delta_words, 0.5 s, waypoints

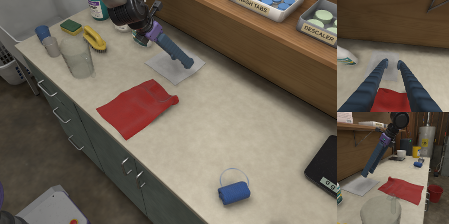R 46 793 882, 41 82 40, 70 0 -72, 49. Camera 882, -1 80 60, 100 1 0

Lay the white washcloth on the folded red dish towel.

R right 9 down 56 away 11
